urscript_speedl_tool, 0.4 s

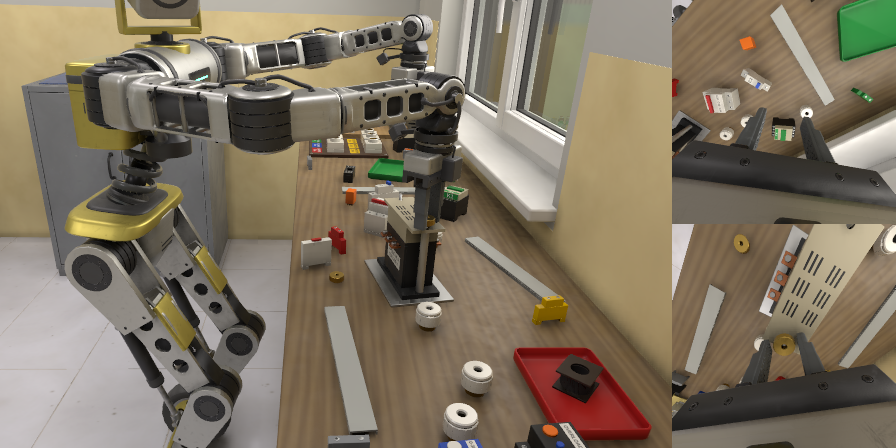R 166 343 846, 0 100 0, 62 0 79, 36. L 191 271 1338, 0 100 0, 71 0 70, 48. Base. Camera 502, 1 39 92, 100 -3 0

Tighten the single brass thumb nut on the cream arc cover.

speedl(in_tool([0.000, 0.000, -0.002, -0.01, -0.01, -2.08]), a=5) # right
rq_move(171) # right
speedl(in_tool([0.000, 0.000, 0.000, 0.00, 0.00, 0.00]), a=5) # left
rq_move(143) # left
set_base([0.000, 0.000, 0.000])
